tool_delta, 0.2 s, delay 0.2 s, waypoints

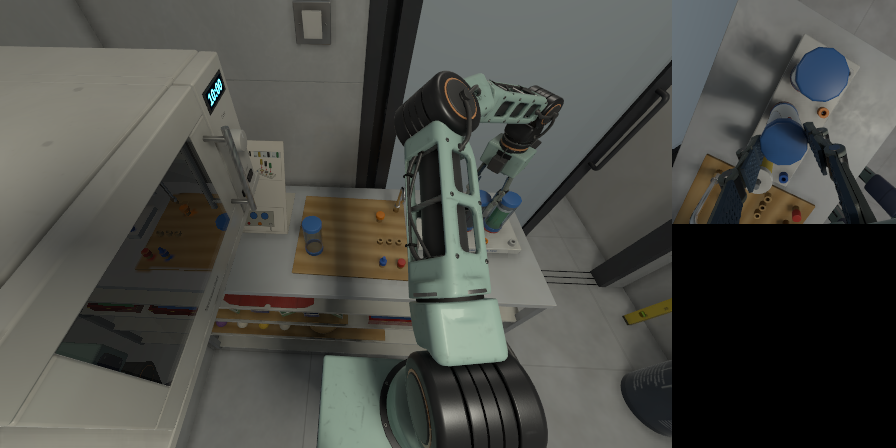R 425 594 553, -1 100 0, 65 0 -76, 56. Base. Camera 761, 0 79 61, 100 0 0

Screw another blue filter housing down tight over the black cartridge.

R501500498499501500512 B500500500
